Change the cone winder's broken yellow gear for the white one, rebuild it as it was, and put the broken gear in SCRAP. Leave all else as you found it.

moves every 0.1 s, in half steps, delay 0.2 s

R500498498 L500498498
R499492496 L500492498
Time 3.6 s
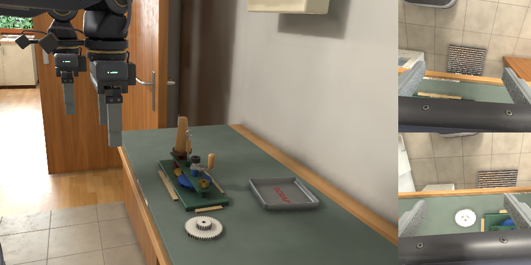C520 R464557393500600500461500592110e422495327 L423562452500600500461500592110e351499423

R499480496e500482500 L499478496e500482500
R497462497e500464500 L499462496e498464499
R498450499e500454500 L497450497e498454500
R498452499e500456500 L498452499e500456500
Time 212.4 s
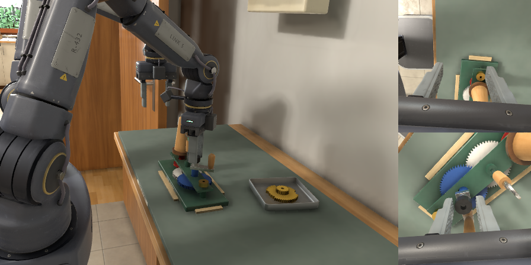C520 R502593453500600500497500600031e454490409 L470572502500600500594500535060e396486497

R500498498500378500500
R500498498500378500500
R499498496500376500500
R498498499500376500500
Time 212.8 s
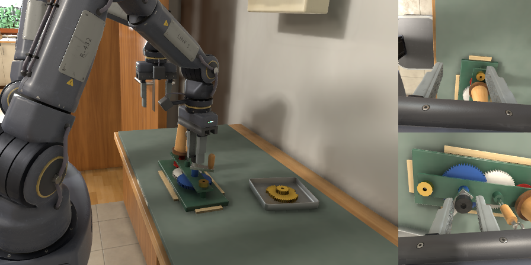C520 R502593453500600500427500569031e461490402 L470572502500600500594500535060e396486497

R498498499500378500500
R500500498500376500500e528506480
R500498498500378500500
R498498499500376500500
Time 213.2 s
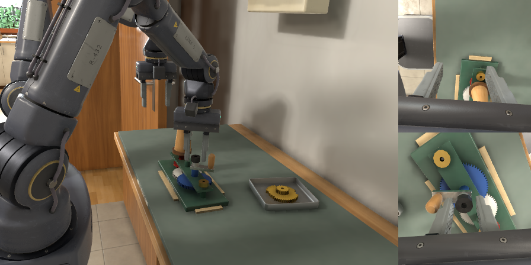C520 R502593453500600500401500486031e468491397 L470572502500600500594500535060e396486497

R498498499500376500500
R500500498500374500500
R500500498500376500500
R498500499500378500500
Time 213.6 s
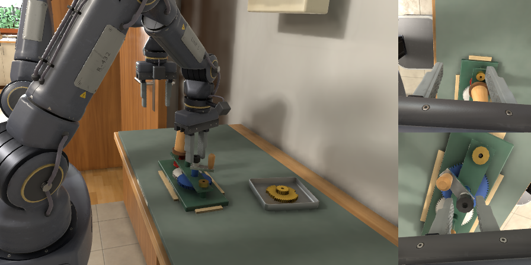C520 R502593453500600500450500413031e474493392 L470572502500600500594500535060e396486497

R497498497500376500500e525512483
R500498498500378502500
R500498498500384502494
R500500498502426500500
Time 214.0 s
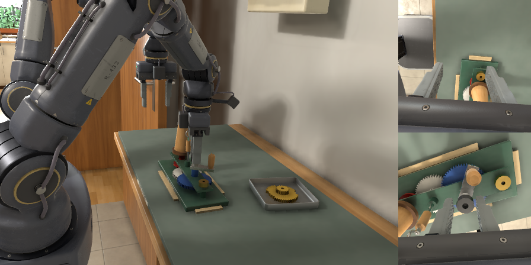C520 R502593453500600499536500407031e480495389 L470572502500600500594500535060e396486497

hold
R498498499500496500494
hold
R498498500500500500494
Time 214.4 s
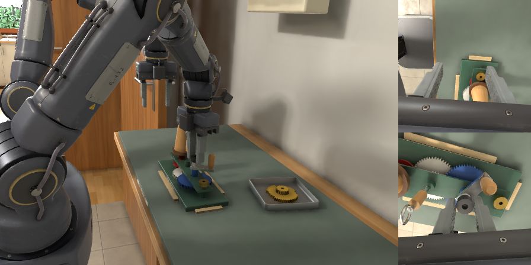C520 R502593453500600500564500423023e482497387 L470572502500600500594500535060e396486497

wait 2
R498498499500510500500
R498498499500550500500
R498498499500594500500
R498498500500618500500
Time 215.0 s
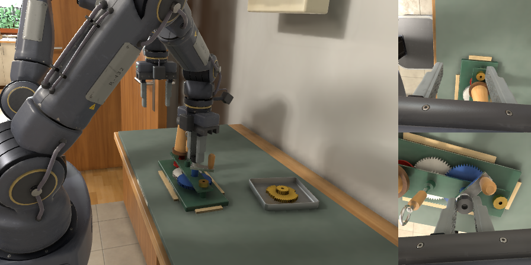C520 R502593453500600500559500420022e481496387 L470572502500600500594500535060e396486497

R498498500500624500500e469486522
R498498500500626500500
R498498500500624500500
R498498500500622500500
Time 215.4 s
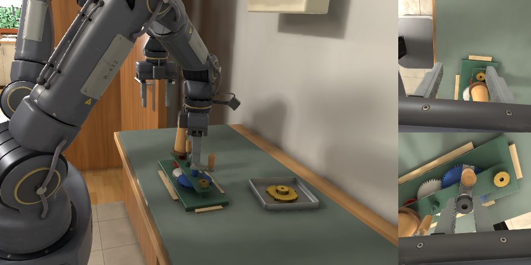C520 R502593453500600500479500402022e475493391 L470572502500600500594500535060e396486497

R498498500500624500500
R498498500500622500500
R498498500500626500500
R498498500500626500500e466492529
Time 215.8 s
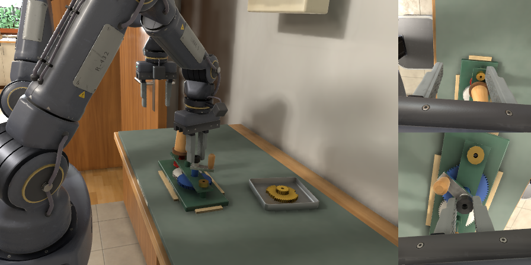C520 R502593453500600500411500454022e470491395 L470572502500600500594500535060e396486497

R498498500500624500500
R499498502500624500500
R499498502500624500500
R499498502500622500500
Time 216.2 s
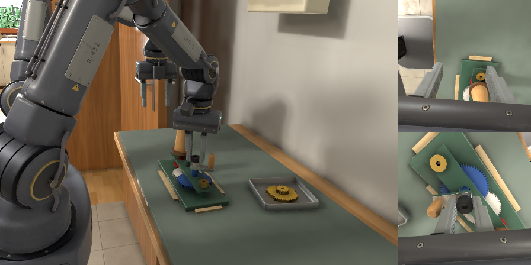C520 R502593453500600500409500542022e463490401 L470572502500600500594500535060e396486497

R498498500500624500500
R498498500500626500500e462502537
R500498500500624500500
R500498500500622500500
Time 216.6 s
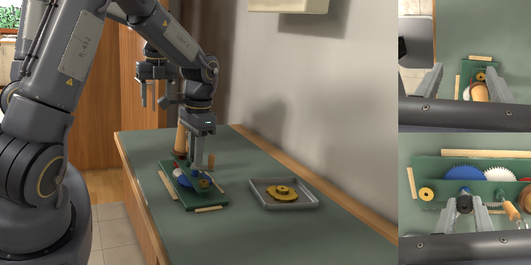C520 R502593453500600500476500597022e456490407 L470572502500600500594500535060e396486497

R500498500500624500500
R500498500500624500500
R500498500500624498500
R500498500500622498500e458520544
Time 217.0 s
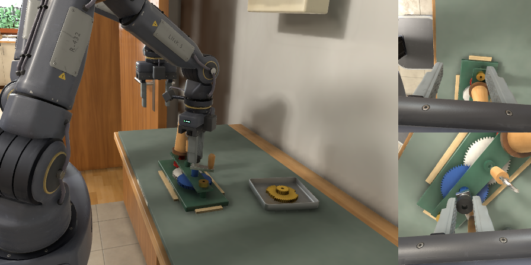C520 R502593453500600500561500579022e448491415 L470572502500600500594500535060e396486497

R498498500500624500500
R498498500500624500500
R498498499500624500500
R498498499500622500500
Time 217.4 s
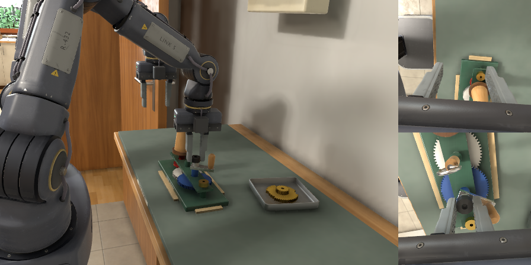C520 R502593453500600500600500501022e440496423 L470572502500600500594500535060e396486497

R498498499500616500500
R498498500500574500500
hold
R498498500500504500500
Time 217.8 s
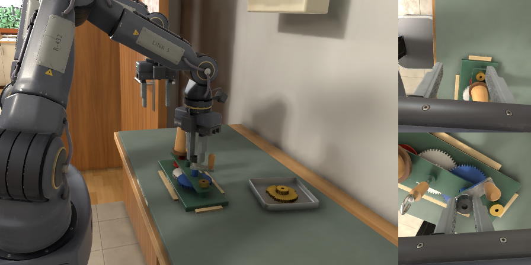C520 R502593453500600500568500427022e434501430 L470572502500600500594500535060e396486497

hold
R498498500500500500510
R498498500500498500509
R498498500500498500500
hold
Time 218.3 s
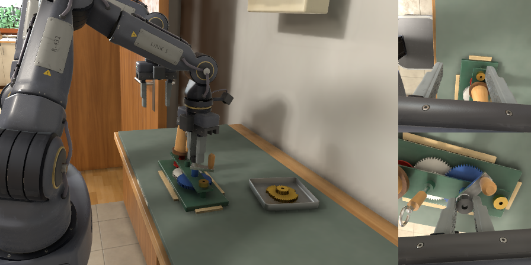C520 R502593453500600500564500423022e434501431 L470572502500600500594500535060e396486497

R497500497500490500500
R499500494500450500500e510490489
R499500494500406500500
R499498496500380500500
